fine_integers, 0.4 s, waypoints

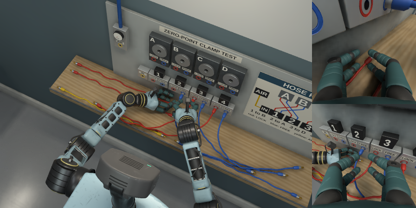R 592 26 174, 77 35 -53, 41 -91 0, 17, tips 19 -17 131, 19 16 131, -19 17 131, -19 -17 131. L 675 122 27, 61 -68 -41, -75 -67 0, 17, tips 19 16 131, 19 -17 131, -19 -17 131, -19 16 131. Base. Camera -239 -220 1559, 48 22 -85, 44 -90 2
59201,2649,17405,-25255,-5402,-13963,1683,1857,-1664,13097,1857,1639,13095,-1857,1689,13065,-1857,-1668,13111,67516,12245,2718,21141,-9479,13756,1672,1857,1637,13120,1857,-1655,13125,-1857,-1671,13083,-1857,1600,13055,0,0,0

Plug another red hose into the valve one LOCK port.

59240,2661,17344,-25319,-5318,-13946,1684,1858,-1665,13095,1857,1655,13087,-1857,1727,13063,-1857,-1746,13069,67511,12256,2552,21165,-9480,13717,7,1857,749,13124,1857,-761,13129,-1857,-842,13137,-1857,799,13110,12,-56,1
